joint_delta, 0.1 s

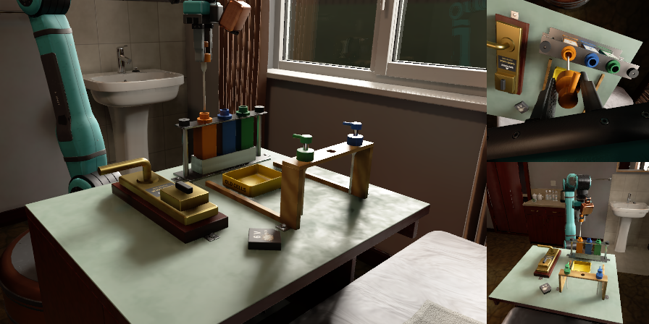R joints -18 -17 104 0 94 -10, 450 126 296, 0 0 -100, -46 89 0, 32. Camera 1263 -512 386, -68 65 -33, 69 73 1

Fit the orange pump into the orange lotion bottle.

R500493564501443500468
